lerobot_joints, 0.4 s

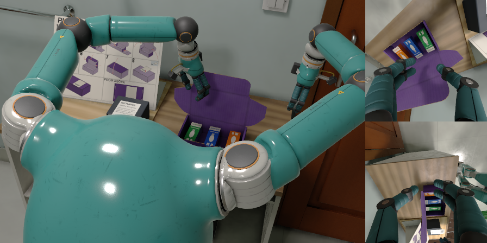R joints 106 68 -95 72 115 -80 -156, 560 -322 224, -1 12 -99, -100 2 1, 30, tips 0 -24 145, 12 23 147, -12 23 147. L joints 103 37 -74 87 88 -81 -52, 521 -11 222, 19 -11 -98, 57 82 1, 42, tips 0 30 146, 12 -29 147, -12 -29 147. Torso joints 470. Base. Camera -524 -252 995, 74 19 -64, 28 -96 4
{"right_j1.pos": 105.9, "right_j2.pos": 68.5, "right_j3.pos": -95.4, "right_j4.pos": 72.3, "right_j5.pos": 115.3, "right_j6.pos": -80.4, "right_j7.pos": -156.4, "right_grip.pos": 24, "right_thumb_x.pos": 0.0, "right_thumb_y.pos": -24.3, "right_thumb_z.pos": 145.3, "right_index_x.pos": 11.5, "right_index_y.pos": 23.1, "right_index_z.pos": 147.0, "right_middle_x.pos": -11.5, "right_middle_y.pos": 22.9, "right_middle_z.pos": 146.9, "left_j1.pos": 103.5, "left_j2.pos": 36.7, "left_j3.pos": -74.1, "left_j4.pos": 86.9, "left_j5.pos": 88.4, "left_j6.pos": -81.3, "left_j7.pos": -51.8, "left_grip.pos": 33, "left_thumb_x.pos": 0.0, "left_thumb_y.pos": 30.2, "left_thumb_z.pos": 145.7, "left_index_x.pos": 11.5, "left_index_y.pos": -29.0, "left_index_z.pos": 146.8, "left_middle_x.pos": -11.5, "left_middle_y.pos": -29.0, "left_middle_z.pos": 146.8, "t1.pos": 469.9, "forward.pos": 0.0, "left.pos": 0.0, "turn_left.pos": 0.0}

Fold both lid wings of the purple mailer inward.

{"right_j1.pos": 106.6, "right_j2.pos": 65.3, "right_j3.pos": -95.0, "right_j4.pos": 70.9, "right_j5.pos": 115.3, "right_j6.pos": -80.6, "right_j7.pos": -154.4, "right_grip.pos": 24, "right_thumb_x.pos": 0.0, "right_thumb_y.pos": -24.7, "right_thumb_z.pos": 145.4, "right_index_x.pos": 11.5, "right_index_y.pos": 23.4, "right_index_z.pos": 147.4, "right_middle_x.pos": -11.5, "right_middle_y.pos": 23.5, "right_middle_z.pos": 147.2, "left_j1.pos": 103.6, "left_j2.pos": 40.1, "left_j3.pos": -73.1, "left_j4.pos": 83.3, "left_j5.pos": 93.6, "left_j6.pos": -82.6, "left_j7.pos": -75.7, "left_grip.pos": 33, "left_thumb_x.pos": 0.0, "left_thumb_y.pos": 29.8, "left_thumb_z.pos": 145.8, "left_index_x.pos": 11.5, "left_index_y.pos": -28.5, "left_index_z.pos": 146.7, "left_middle_x.pos": -11.5, "left_middle_y.pos": -29.1, "left_middle_z.pos": 146.8, "t1.pos": 469.4, "forward.pos": 0.0, "left.pos": -0.2, "turn_left.pos": 0.0}
